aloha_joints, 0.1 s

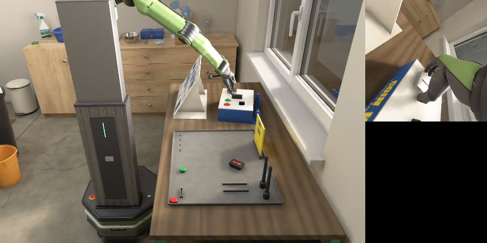R joints -33 55 44 15 45, 165 -710 100, -4 -39 -92, 98 -18 4, 65, tips 15 7 124, 23 90 125, 6 85 126, -10 41 64. Torso joints 902. Base. Camera -1495 -432 825, 87 1 -49, 0 -100 -2
[-0.579, 0.959, 0.776, 0.264, 0.788, 0.68, 0.015, 0.007, 0.124, 0.023, 0.090, 0.125, 0.006, 0.085, 0.126, -0.010, 0.041, 0.064, 0.902, 0.000, 0.000, 0.000]

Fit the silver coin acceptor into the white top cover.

[-0.579, 0.958, 0.777, 0.264, 0.787, 0.66, 0.016, 0.010, 0.124, 0.024, 0.091, 0.125, 0.006, 0.084, 0.125, -0.010, 0.041, 0.065, 0.902, 0.000, 0.000, 0.000]
